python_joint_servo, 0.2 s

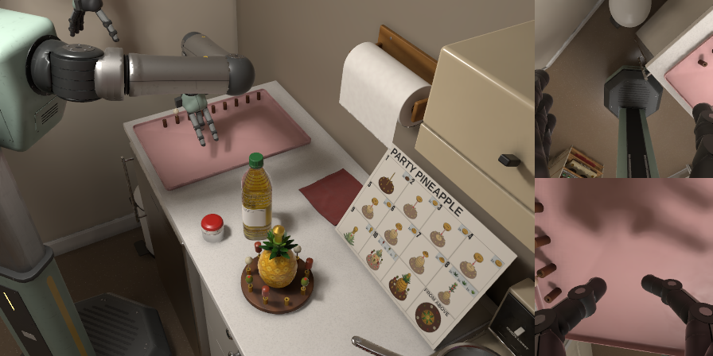R joints 72 54 -89 108 -69 -18 -93, 510 -249 91, 17 9 -98, -60 -78 -18, 32, tips 0 -25 145, 23 102 129, 0 24 146, -23 103 129. L joints 123 19 -124 92 -67 30 -110, 570 125 308, 0 0 -100, 0 -100 0, 126, tips 0 76 145, 23 -74 147, 0 -74 147, -23 -74 147. Torso joints 915. Base. Camera -685 -962 1113, 68 26 -68, 36 -93 0
right.servo_j([1.264, 0.946, -1.560, 1.879, -1.207, -0.316, -1.620])
right.gripper.move(0.032)
right.move_thumb(0.000, -0.025, 0.145)
right.move_index(0.023, 0.102, 0.129)
right.move_middle(0.000, 0.024, 0.146)
right.move_ring(-0.023, 0.103, 0.129)
left.servo_j([2.155, 0.332, -2.171, 1.609, -1.162, 0.531, -1.922])
left.gripper.move(0.126)
left.move_thumb(0.000, 0.076, 0.145)
left.move_index(0.023, -0.074, 0.147)
left.move_middle(0.000, -0.074, 0.147)
left.move_ring(-0.023, -0.074, 0.147)
torso.move(0.915)
base.move(0.000, 0.000, 0.000)

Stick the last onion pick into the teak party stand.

right.servo_j([1.370, 0.751, -1.605, 1.668, -1.295, -0.121, -1.588])
right.gripper.move(0.033)
right.move_thumb(0.000, -0.026, 0.145)
left.servo_j([2.155, 0.333, -2.171, 1.610, -1.162, 0.531, -1.922])
